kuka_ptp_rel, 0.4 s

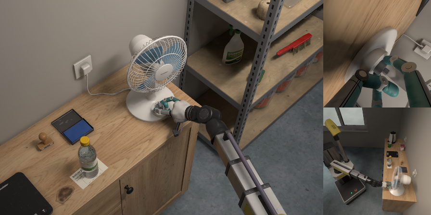R joints -23 99 99 44 -43 -52, 760 421 40, 49 72 -49, 28 40 87, 34, tips 0 29 103, 20 11 150, -21 12 150. Torso joints 481. Camera -352 446 1464, 62 -1 -79, 2 -100 4

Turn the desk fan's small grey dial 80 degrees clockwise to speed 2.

PTP_REL {A1 -5.15, A2 -10.7, A3 -10.7, A4 -24.53, A5 10.16, A6 30.40}
GRIP(19.3)
SET_torso({t1 1.2})
